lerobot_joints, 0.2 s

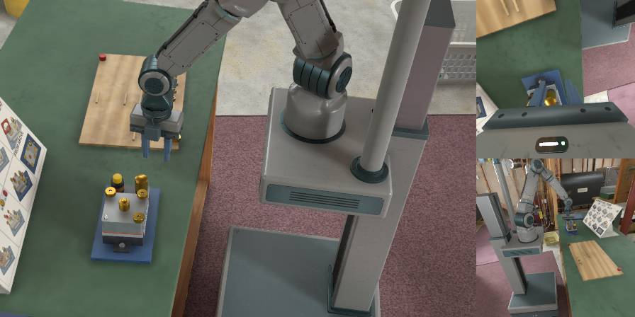R joints -59 27 -37 125 28 36 96, 416 184 124, 0 1 -100, -100 9 0, 37. Torso joints 511. Base. Camera 194 1416 1286, 2 -73 -68, -99 -10 8
{"j1.pos": -58.7, "j2.pos": 27.0, "j3.pos": -37.2, "j4.pos": 125.0, "j5.pos": 28.3, "j6.pos": 36.3, "j7.pos": 96.4, "grip.pos": 34, "t1.pos": 511.1, "forward.pos": 0.0, "left.pos": 0.0, "turn_left.pos": 0.0}

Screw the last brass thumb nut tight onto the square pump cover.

{"j1.pos": -50.8, "j2.pos": 24.9, "j3.pos": -34.3, "j4.pos": 129.8, "j5.pos": 26.9, "j6.pos": 32.3, "j7.pos": 81.5, "grip.pos": 34, "t1.pos": 511.1, "forward.pos": 0.0, "left.pos": 0.0, "turn_left.pos": 0.0}
